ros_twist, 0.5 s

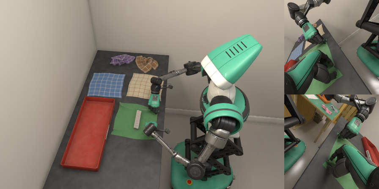R 395 -84 864, 0 -1 -100, 0 100 -1, 8, tips 15 30 124, 16 64 124, 7 43 70, -10 40 62, -21 39 56. L 395 107 864, 0 0 -100, 0 100 0, 10, tips 16 -29 123, 16 -65 124, 6 -44 72, -10 -40 64, -21 -39 58. Base. Camera 352 1016 2229, 9 -67 -74, -99 -13 0

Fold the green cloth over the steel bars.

right_twist: {linear: {x: 0.000, y: 0.000, z: 0.000}, angular: {x: 0.00, y: 0.00, z: 0.00}}
right_gripper: {position: 0.023}
right_thumb: {thumb_x: -0.002, thumb_y: -0.009, thumb_z: 0.001}
right_index: {index_x: -0.001, index_y: 0.011, index_z: 0.001}
right_middle: {middle_x: -0.002, middle_y: 0.000, middle_z: 0.004}
right_ring: {ring_x: 0.000, ring_y: -0.001, ring_z: 0.006}
right_little: {little_x: -0.002, little_y: 0.002, little_z: 0.005}
left_twist: {linear: {x: 0.000, y: 0.000, z: 0.000}, angular: {x: 0.00, y: 0.00, z: 0.00}}
left_gripper: {position: 0.000}
left_thumb: {thumb_x: -0.002, thumb_y: 0.005, thumb_z: 0.003}
left_index: {index_x: -0.002, index_y: -0.005, index_z: 0.003}
left_middle: {middle_x: 0.000, middle_y: 0.000, middle_z: -0.009}
left_ring: {ring_x: 0.000, ring_y: 0.000, ring_z: -0.008}
left_little: {little_x: -0.001, little_y: -0.002, little_z: -0.005}
cmd_vel: {linear: {x: 0.000, y: 0.000}, angular: {z: 0.000}}
